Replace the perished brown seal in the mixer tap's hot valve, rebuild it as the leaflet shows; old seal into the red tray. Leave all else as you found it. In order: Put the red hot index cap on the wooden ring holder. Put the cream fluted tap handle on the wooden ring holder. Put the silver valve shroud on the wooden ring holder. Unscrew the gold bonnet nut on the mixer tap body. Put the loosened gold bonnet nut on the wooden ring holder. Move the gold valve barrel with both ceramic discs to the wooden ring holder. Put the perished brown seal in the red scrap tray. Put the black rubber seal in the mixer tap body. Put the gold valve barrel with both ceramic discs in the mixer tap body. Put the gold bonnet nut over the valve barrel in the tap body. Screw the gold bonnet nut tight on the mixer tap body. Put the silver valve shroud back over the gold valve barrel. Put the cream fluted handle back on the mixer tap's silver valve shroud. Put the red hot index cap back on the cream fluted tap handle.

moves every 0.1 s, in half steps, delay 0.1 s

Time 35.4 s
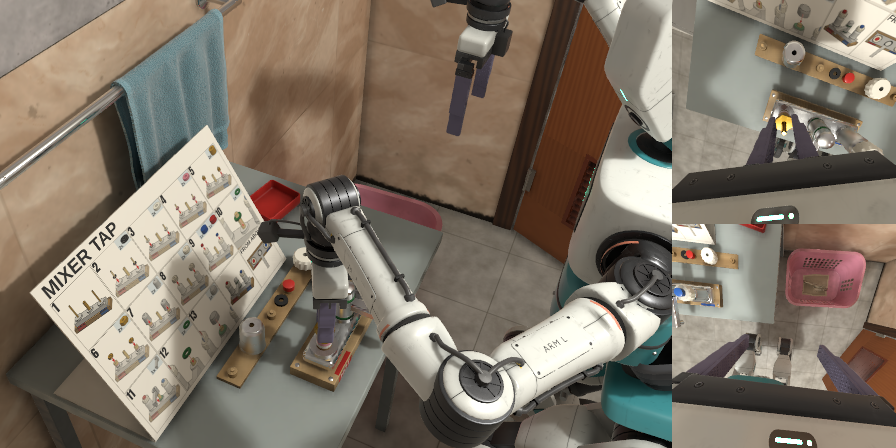C543 R566670509500600500544500590128e621623557 L505712416500600500466500594028e544658353

L500500500500398500500
L500500500500396500500
L500500500500396500500e503496497
L500500500500398500500
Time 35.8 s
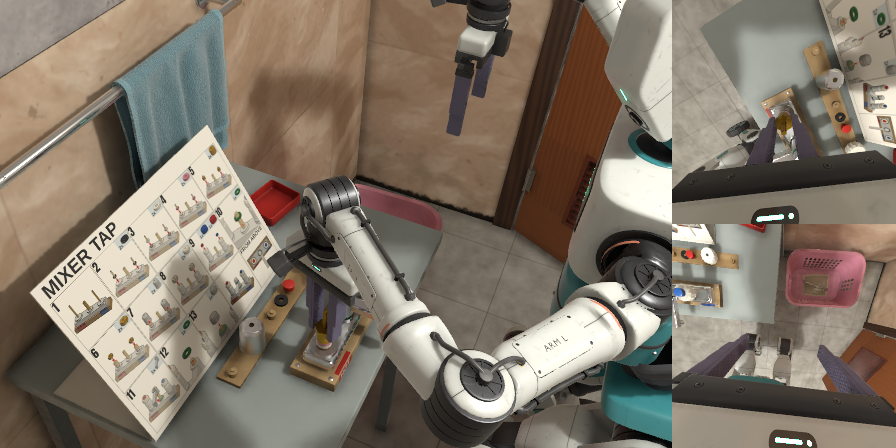C543 R566670509500600500544500590128e621623557 L505712416500600500414500551028e544657353

L500500500500398500500
L500500500500396500500
L500500500500396500500e503494497
L500500500500398500500
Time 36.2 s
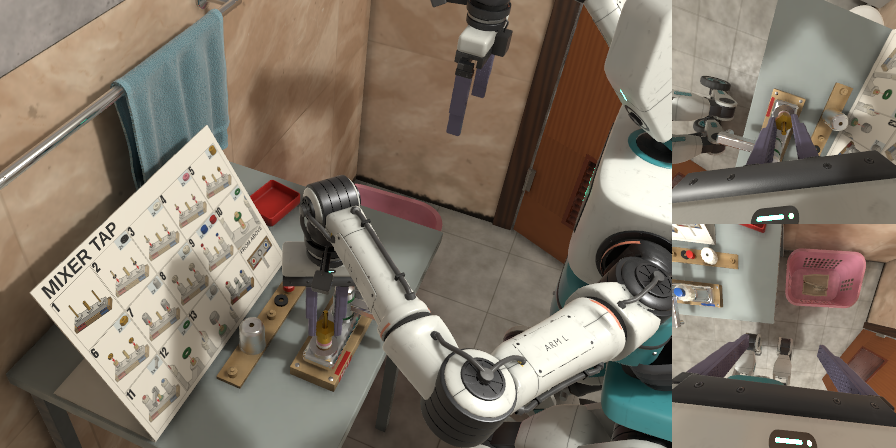C543 R566670509500600500544500590128e621623557 L505712416500600500403500476028e544657353

L500500500500398500500
L500500500500396500500
L500500500500396500500e503496497
L500500500500398500500
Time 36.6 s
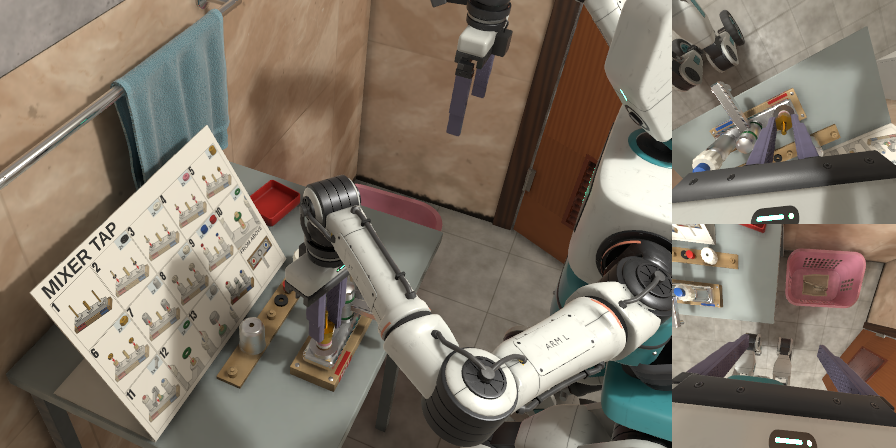C543 R566670509500600500544500590128e621623557 L505712416500600500448500414028e544656353

L500500500500398500500
L500500500500398500500e501496499
L500500500500396500500
L500500500500396500500
